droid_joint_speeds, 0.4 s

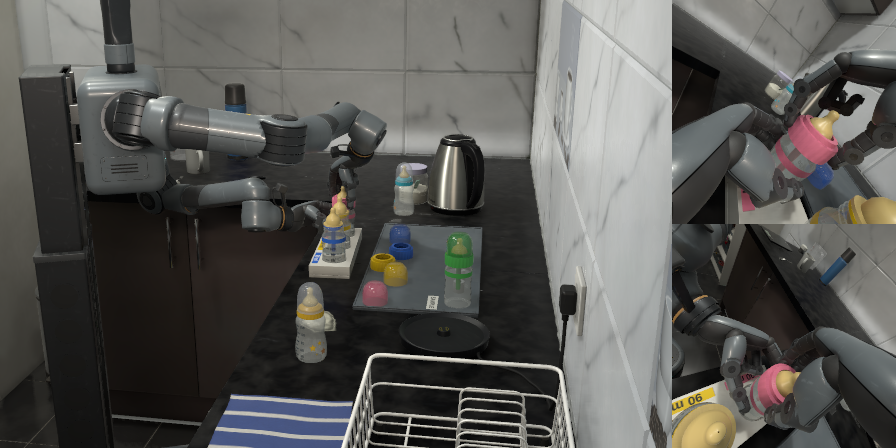R joints 74 39 -70 86 111 -62 -52, 558 32 119, 0 -1 -100, -25 97 -1, 49, tips 16 13 124, 26 78 125, 6 78 125, -13 41 58. L joints 2 14 -42 112 122 67 -31, 554 34 65, 90 -36 -26, -37 -93 0, 48, tips 16 -14 124, 26 -79 125, 6 -79 125, -14 -43 56. Torso joints 721. Base. Camera 138 -1927 727, 19 93 -32, 98 -20 -1

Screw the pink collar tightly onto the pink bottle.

[0.04, 0.39, -0.44, 0.78, -1.36, 0.80, 2.49, 0.65, 0.000, 0.000, 0.000, 0.000, 0.000, 0.000, 0.000, 0.000, 0.000, 0.000, 0.000, 0.000, 0.00, 0.00, 0.00, -0.01, 0.00, 0.00, 0.01, 0.66, 0.000, 0.000, 0.000, 0.000, 0.000, 0.000, 0.000, 0.000, 0.000, 0.000, 0.000, 0.000, 0.002, 0.000, 0.000, 0.000]
